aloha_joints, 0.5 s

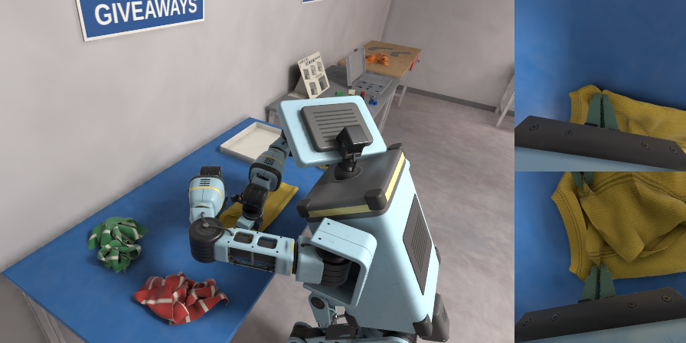R joints 134 -5 -102 96 93 -77 100, 410 110 822, 11 0 -99, 0 -100 0, 4. L joints 120 23 -88 84 92 -94 -118, 550 101 821, -10 1 -99, 1 -100 -1, 3. Torso joints 311. Base. Camera 3 872 1694, 38 -74 -56, -86 -50 8
[2.095, 0.402, -1.534, 1.472, 1.606, -1.634, -2.062, 0.02, 2.340, -0.095, -1.784, 1.674, 1.622, -1.342, 1.753, 0.04, 0.311, 0.000, 0.000, 0.000]

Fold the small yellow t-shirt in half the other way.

[2.159, 0.364, -1.482, 1.444, 1.656, -1.714, -2.043, 0.05, 2.412, -0.033, -1.692, 1.724, 1.697, -1.423, 1.735, 0.05, 0.311, 0.000, 0.000, 0.000]
